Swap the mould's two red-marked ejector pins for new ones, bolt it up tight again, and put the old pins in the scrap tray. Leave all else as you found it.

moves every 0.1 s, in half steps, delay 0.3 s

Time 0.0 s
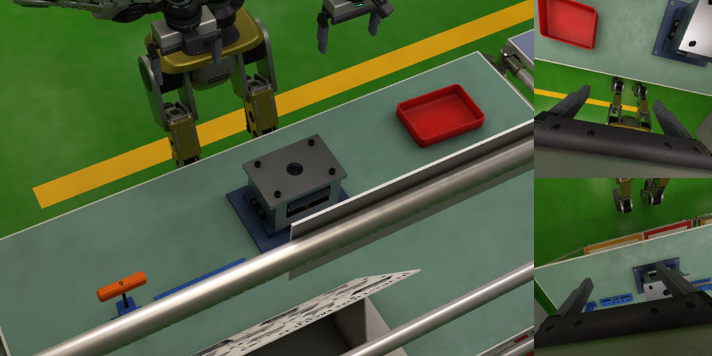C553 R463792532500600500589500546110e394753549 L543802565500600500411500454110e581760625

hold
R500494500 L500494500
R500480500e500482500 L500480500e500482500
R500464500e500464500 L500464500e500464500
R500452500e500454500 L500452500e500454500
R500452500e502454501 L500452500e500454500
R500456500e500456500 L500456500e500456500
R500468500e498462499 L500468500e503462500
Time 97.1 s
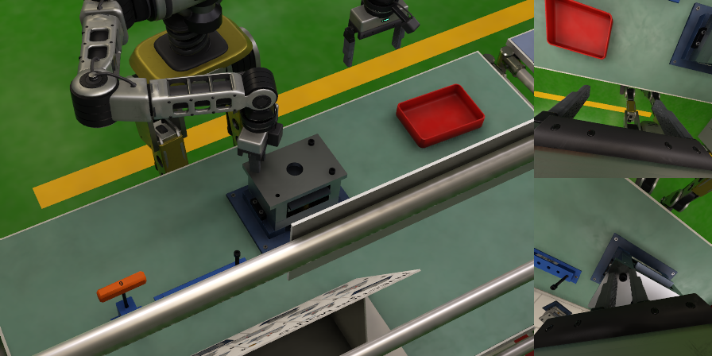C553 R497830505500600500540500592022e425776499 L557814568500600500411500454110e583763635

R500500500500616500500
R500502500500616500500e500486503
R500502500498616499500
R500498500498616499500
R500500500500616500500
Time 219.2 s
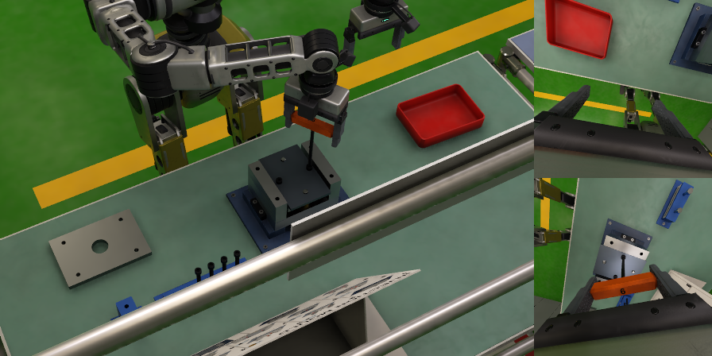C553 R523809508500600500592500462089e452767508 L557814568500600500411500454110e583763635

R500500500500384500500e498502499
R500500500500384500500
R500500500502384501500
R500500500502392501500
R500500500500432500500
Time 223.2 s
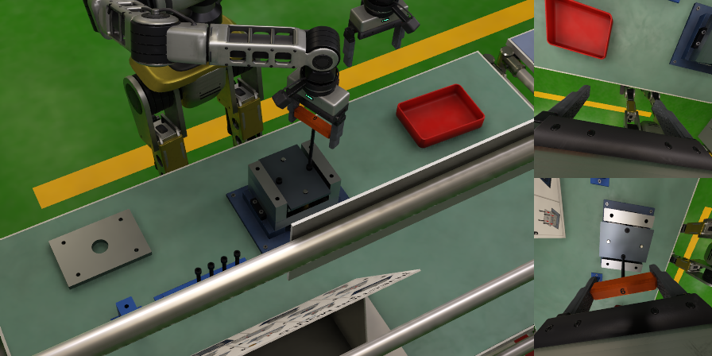C553 R523807507500600500426500567089e452754514 L557814568500600500411500454110e583763635

hold
R500500500
R500500500499498502500
R500500500499478502500
R500500500500454500500
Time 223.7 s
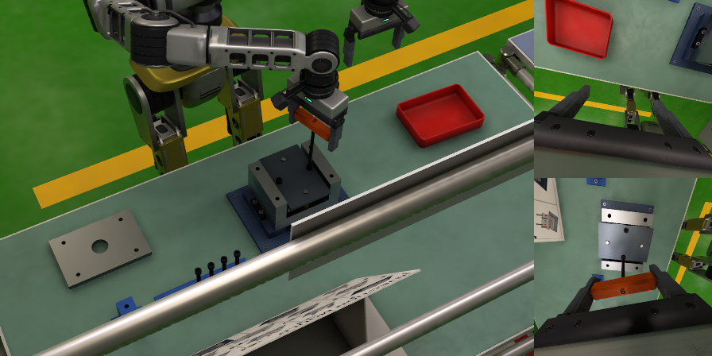C553 R523809507500600500427500569089e452754513 L557814568500600500411500454110e583763635

R498500499500422500500
R500500500500398500500
R500500500500388500500
R500500500502386501500
R500500500502384501500
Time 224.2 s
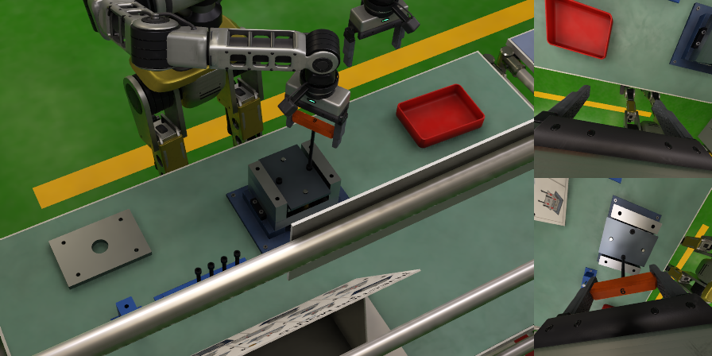C553 R524809508500600500409500541089e452756513 L557814568500600500411500454110e583763635

R500500500500384500500
R499500502500384500500
R500500500500384500500
R500500500500384500500e500508497
R498500499500384500500
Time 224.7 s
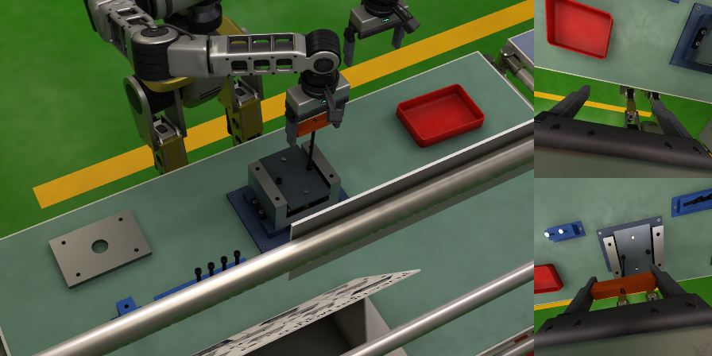C553 R524809508500600500419500442089e452760511 L557814568500600500411500454110e583763635

R498500499500384500500
R498500499500384500500
R500500500500384503500
R500500500499384502500
R498500499500384500500
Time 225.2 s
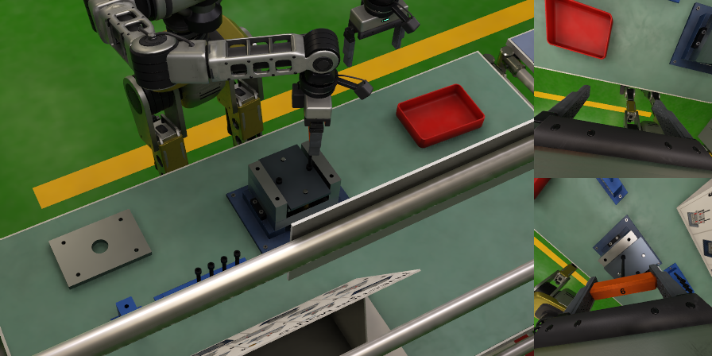C553 R523809508500600500512500401089e452763509 L557814568500600500411500454110e583763635

R498500499502384501500
R500500497502384501500
R500500500500384500500
R500500500500384500500e500502500
R500500500500384500500
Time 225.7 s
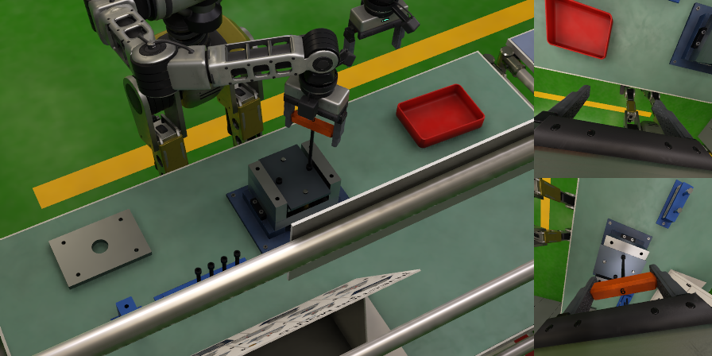C553 R523809508500600500592500462089e452767508 L557814568500600500411500454110e583763635

R501500498502384501500
R501500498502384501500
R500500500500384500500
R500500500500392500500
R500500500500432500500
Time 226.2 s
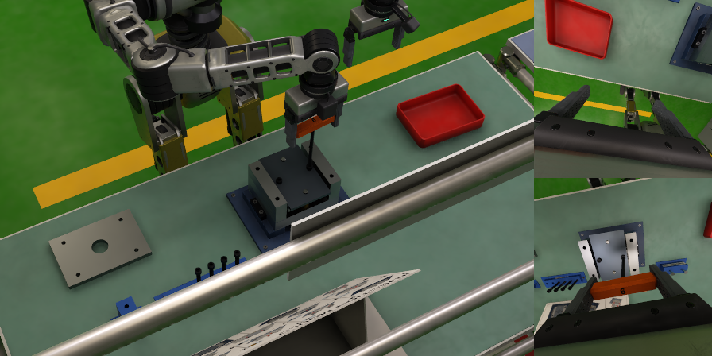C553 R523809507500600500578500562089e453768508 L557814568500600500411500454110e583763635

R500500500500474500500
hold
hold
hold
R502492501500508500500
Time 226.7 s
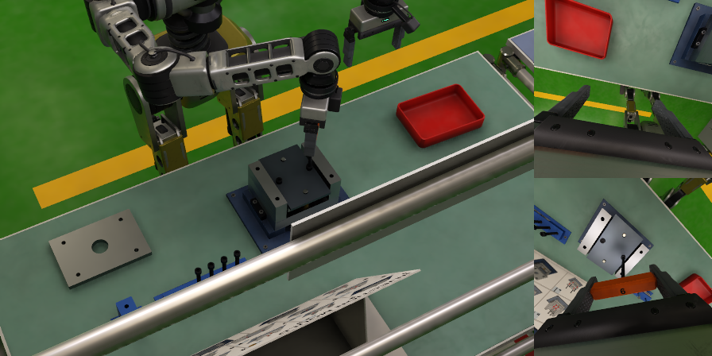C553 R523809507500600500517500599089e453770508 L557814568500600500411500454110e583763635

R502486501500518500500
R500486500500530500500
R500492500500544500500
R498494499500568500500
R498492499500588500500
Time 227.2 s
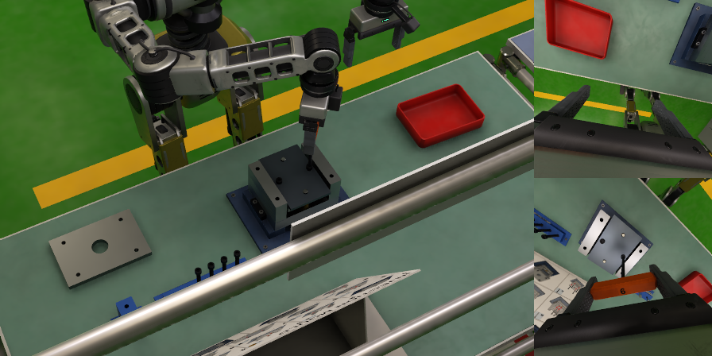C553 R523807507500600500522500597089e453769508 L557814568500600500411500454110e583763635

R497490497500596500500
R495492496500596500500
R492494494498598499500e488486498
R491496492498598499500e488484498
R489498491500598500500e488488498
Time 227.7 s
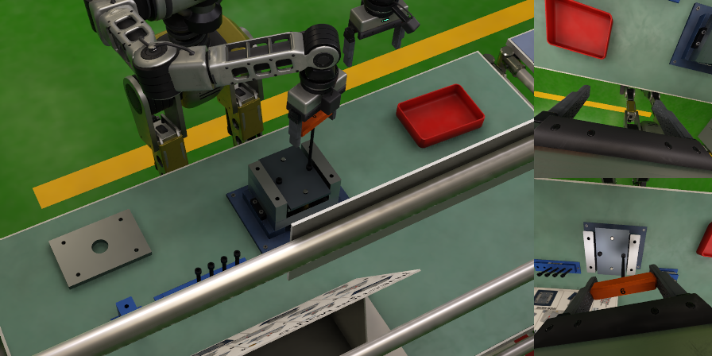C553 R523805507500600500577500564089e453767509 L557814568500600500411500454110e583763635

R489498491500598500500
R488498490500598500500
R485500490500598500500
R483500489500598500500
R485500487500598500500
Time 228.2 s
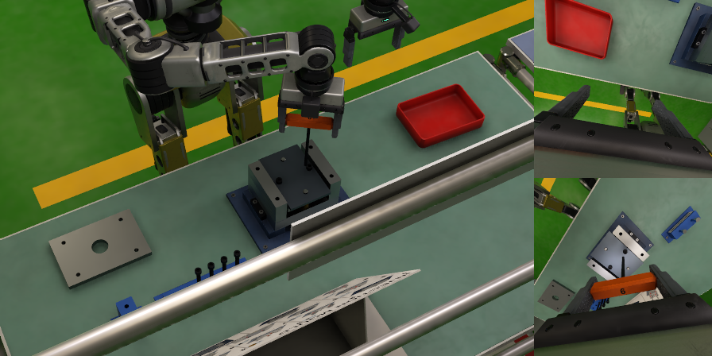C553 R521804505500600500598500480089e450764508 L557814568500600500411500454110e583763635

R485498487500596500500
R485498487497596500500
R485500487497598500500
R486500489500598500500e484486500
R486498489500598500500
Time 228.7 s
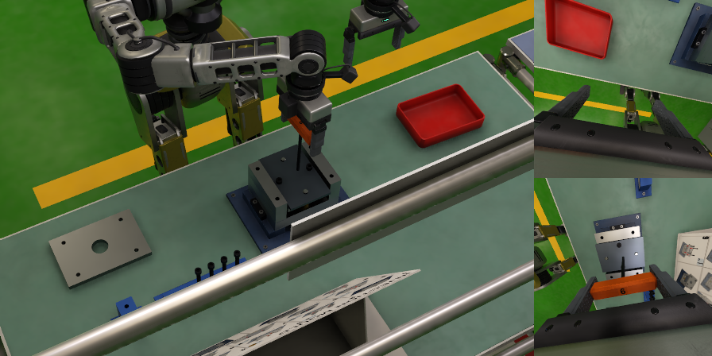C553 R517804502500600500545500411089e446763507 L557814568500600500411500454110e583763635

R488498490500598500500
R488500493498598499500
R489500491498598499500
R489500491500598500500
R491500492500598500500
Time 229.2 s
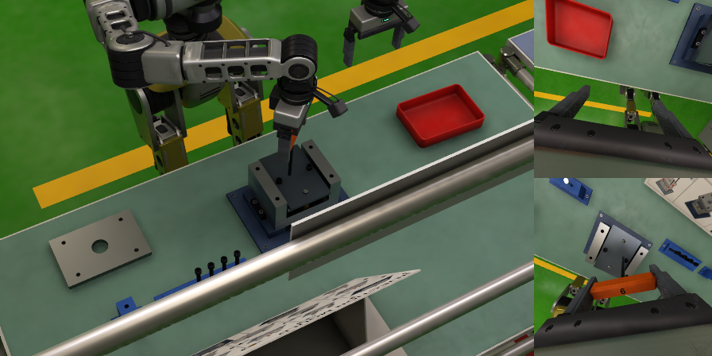C553 R513804499500600500458500409089e442760507 L557814568500600500411500454110e583763635

R492502494500598500500
R495502496500598500500e495484506
R497504497500598500500
R498504499500594500500
R497506500500578500500
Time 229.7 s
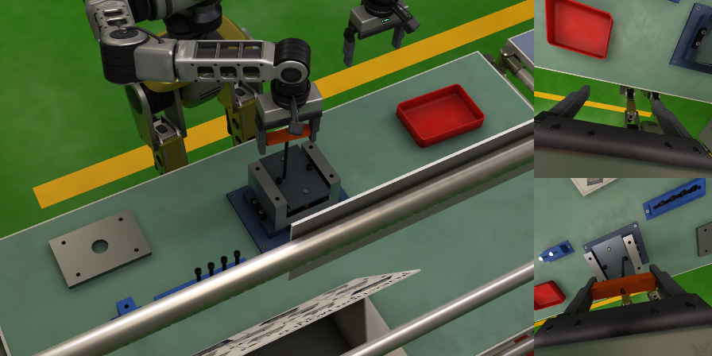C553 R510804497500600500403500476089e439757507 L557814568500600500411500454110e583763635

R498502499500556500500
R500502500500530500500
R500500500
hold
hold
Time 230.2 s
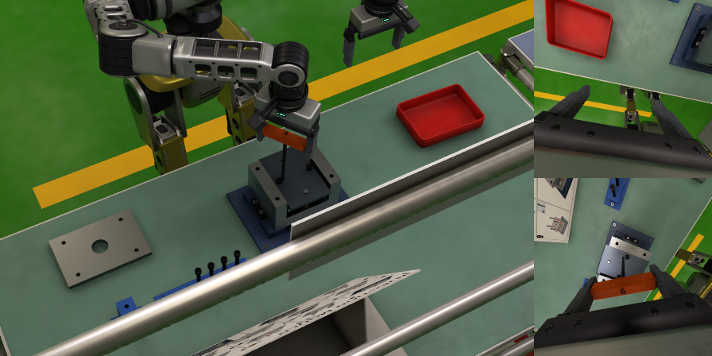C553 R510806497500600500411500546089e439754508 L557814568500600500411500454110e583763635

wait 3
R498504506500502500500
R494506511
R493506512
R494506511
R496508507
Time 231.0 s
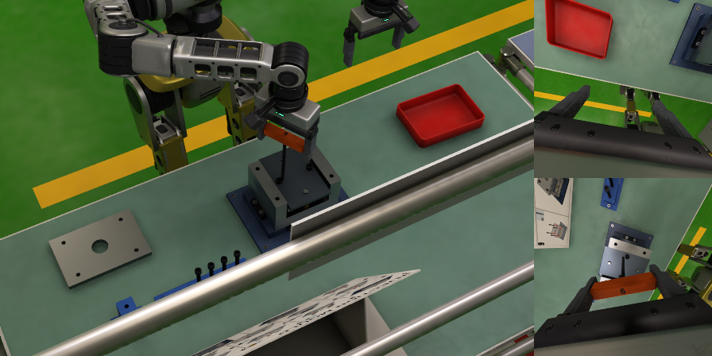C553 R509806497500600500415500553089e438754508 L557814568500600500411500454110e583763635

R499508504
R499504502
R499502502
R500506500
R500510500
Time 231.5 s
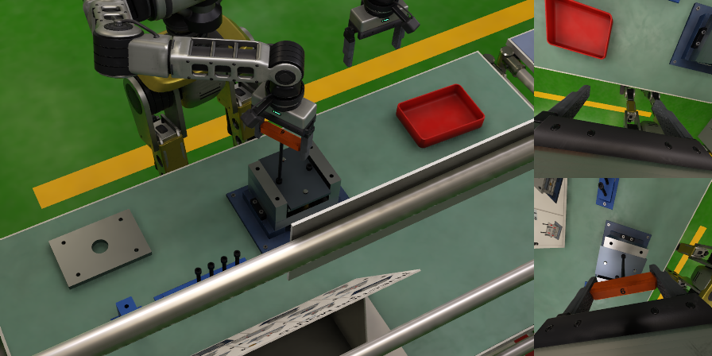C553 R508808499500600500416500554089e436755508 L557814568500600500411500454110e583763635

R500508500
hold
R500500500
hold
R500500500499496502500
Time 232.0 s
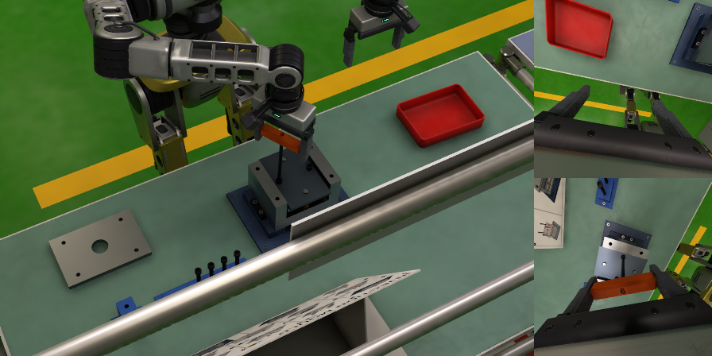C553 R508810499500600500415500553089e436755507 L557814568500600500411500454110e583763635

R500500500499478502500
R500500500500454500500
R500500500500422500500
R500500500500396500500
R500500500500384500500e499512494
R500500500500382500500
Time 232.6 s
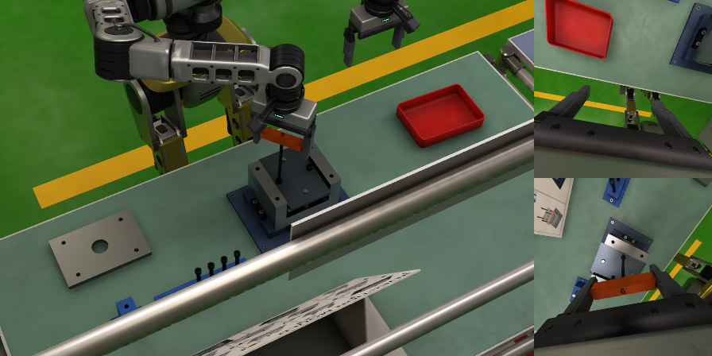C553 R508810499500600500405500532089e437756507 L557814568500600500411500454110e583763635

R500500500500384500500
R500500500500384500500
R500500500500382500500
R500500500500382500500
R500500500500382500500
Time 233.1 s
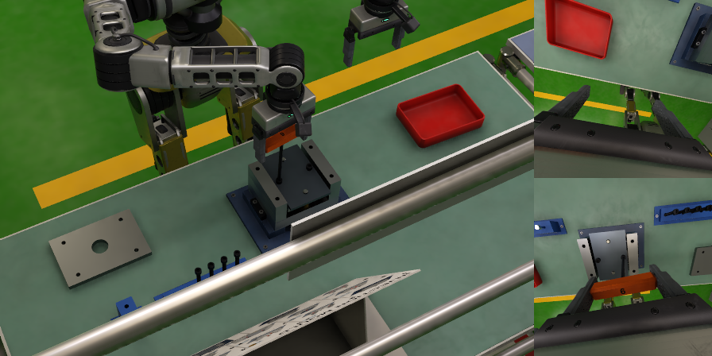C553 R508810500500600500425500434089e437760505 L557814568500600500411500454110e583763635

R498500499500382500500e500508497
R498500499500382500500
R500500500500384500500
R500500500500384500500
R500500500502382501500
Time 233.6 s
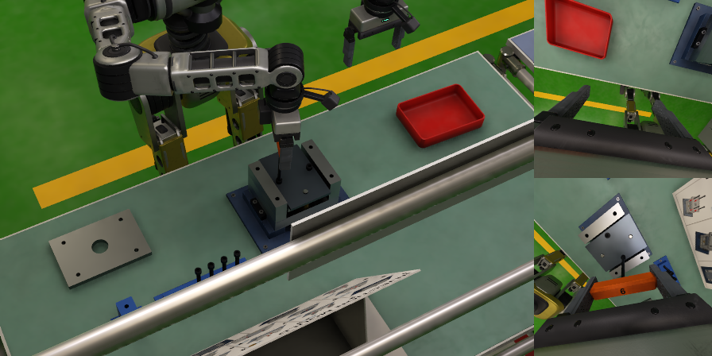C553 R508810500500600500523500403089e437764504 L557814568500600500411500454110e583763635

R500500500502382501500
R500500500500382500500e500508497
R500500500500382500500
R500500500502382501500
R501500498502382501500
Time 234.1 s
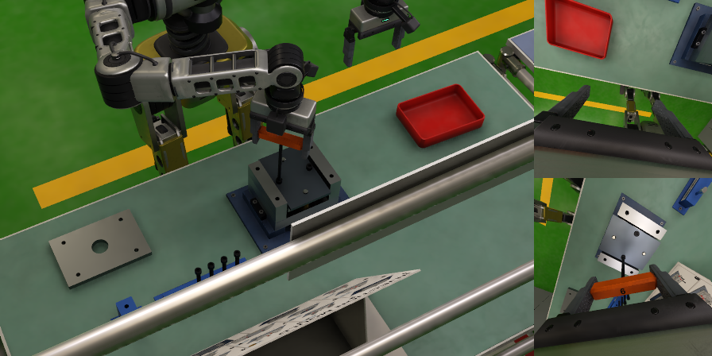C553 R508810499500600500597500474089e437767503 L557814568500600500411500454110e583763635

R500500500502382501500
R500500500500384500500e501504498
R500500500500390500500
R500500500502430501500
R500500500502474501500
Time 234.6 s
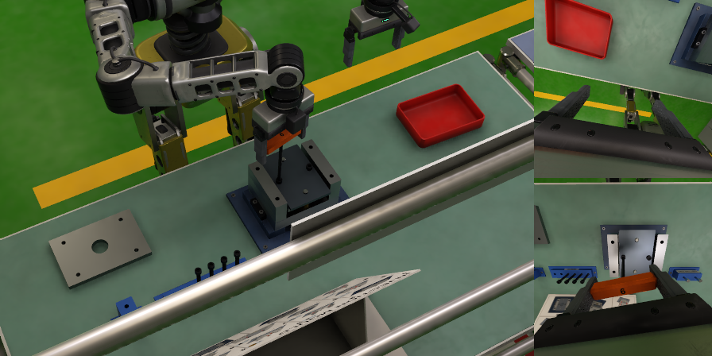C553 R508810499500600499568501573089e438770502 L557814568500600500411500454110e583763635

hold
hold
R500490500500508500500
R500484500500522500500
R500484500500544500500
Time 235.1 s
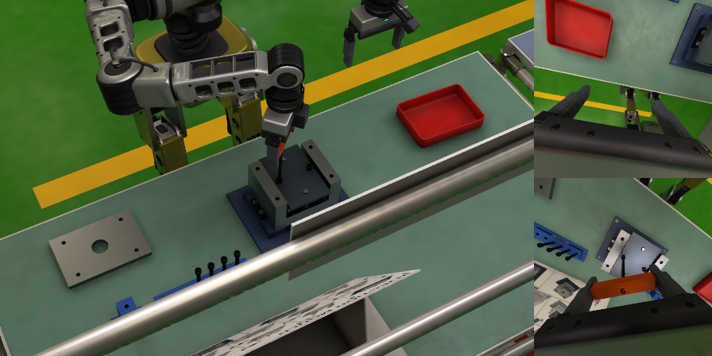C553 R508810499500600500532501595089e438771502 L557814568500600500411500454110e583763635

R499494502500566500500
R500500500500592500500
R500502500498610499500
R500500500498618499500e495486503
R499498502500620500500
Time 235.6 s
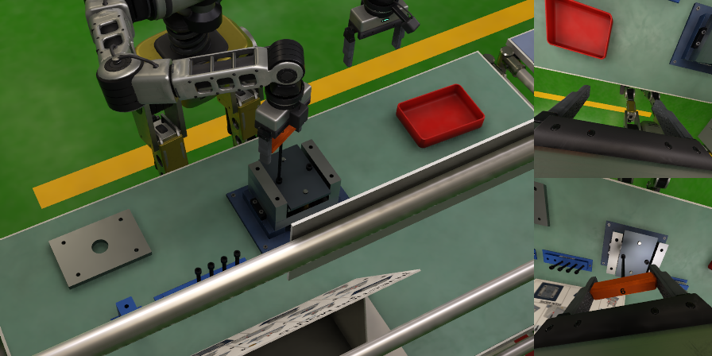C553 R508807499499600500566501575089e438769502 L557814568500600500411500454110e583763635

R502498501500620500500
R502500501498620499500
R500500500498620499500
R500500500498620499500
R500500500500620500500e498482506
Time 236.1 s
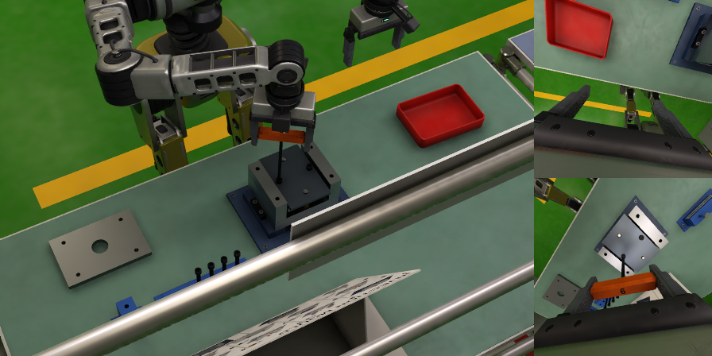C553 R508807499499600500597501477089e438766503 L557814568500600500411500454110e583763635

R502498501500620500500
R500498500498622499500
R500500500498622499500
R498500499498620499500
R500500500500620500500
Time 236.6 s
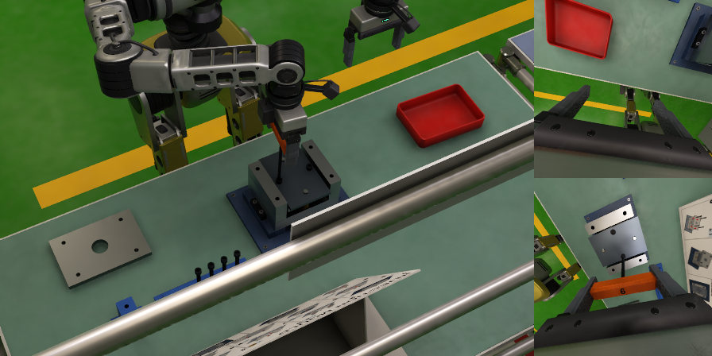C553 R508807500499600500523500403089e437763504 L557814568500600500411500454110e583763635

R502498501500622500500
R501498498500622500500e501478508
R500500500498620499500
R500500500498620499500
R500500500500620500500
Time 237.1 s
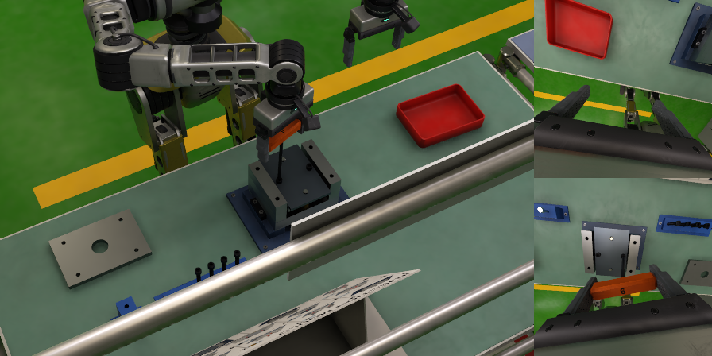C553 R508807500500600500423500436089e437760505 L557814568500600500411500454110e583763635

R500498497500620500500
R498500499500622500500
R500500500500614500500
R500502500500580500500
R500504500500542500500e501488508
